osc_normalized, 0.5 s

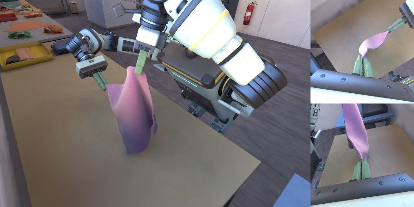R 553 -75 250, -10 79 -61, 99 13 0, 3. L 513 125 396, 25 -17 -95, -67 -74 -4, 4. Base. Camera 750 516 626, -48 -63 -61, -80 60 0

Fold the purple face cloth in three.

[-0.178, -0.165, 0.196, -0.362, -0.066, -0.104, 1.00, -0.091, 0.009, -0.088, -0.008, 0.001, -0.438, 0.95, 0.000, 0.000, 0.000]
